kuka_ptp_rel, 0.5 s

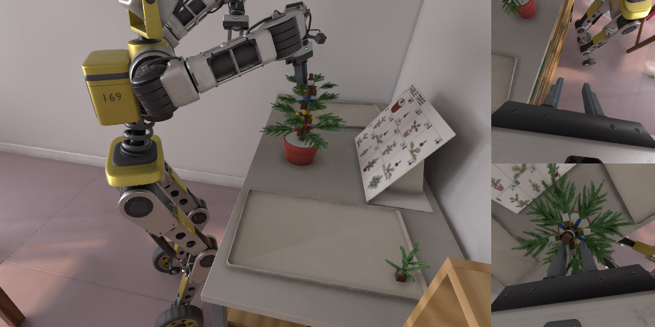R joints 110 4 -98 68 98 -97 -68, 513 -15 1071, 15 -18 -97, -77 -64 -1, 25. L joints 126 8 116 67 -134 -110 5, 396 431 1109, -20 -46 -87, -92 40 1, 36. Torso joints 404. Base. Camera 58 -858 1376, 24 79 -56, 96 -29 1

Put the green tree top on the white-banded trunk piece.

R: PTP_REL {A1 1.66, A2 -0.73, A3 1.41, A4 -1.86, A5 0.84, A6 -2.24, A7 -1.02}
R: GRIP(25.2)
